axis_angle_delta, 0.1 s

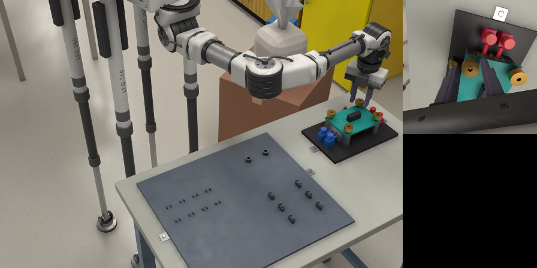R 705 319 80, 0 0 -100, 98 21 0, 33. Base. Camera 1258 -885 1038, -54 52 -66, 70 72 0

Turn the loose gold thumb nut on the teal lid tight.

position: 0.0 0.0 0.0; rotation: 0.00 0.00 1.00 29.4
